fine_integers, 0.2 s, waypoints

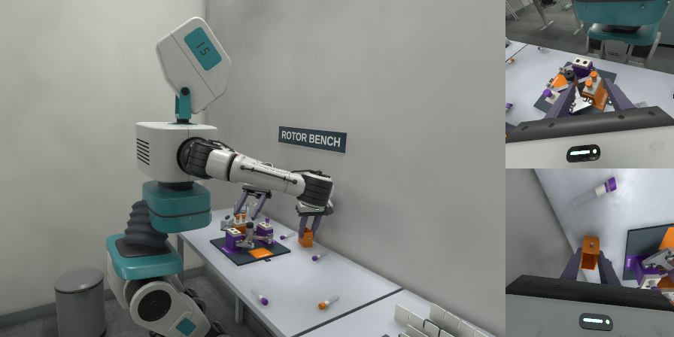R 529 -148 746, 14 38 -91, -94 33 0, 37. L 339 22 802, -69 -41 -60, -50 87 -1, 72. Base. Camera -306 -1068 1232, 52 84 -18, 85 -52 3
52882,-14819,74580,-16059,22672,3399,3738,33868,2209,80212,5736,-21502,2996,7212,0,0,0

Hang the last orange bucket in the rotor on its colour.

50654,-14626,78580,-19576,20660,3127,3155,34584,5289,82212,1925,-23373,4425,7212,-8,0,0
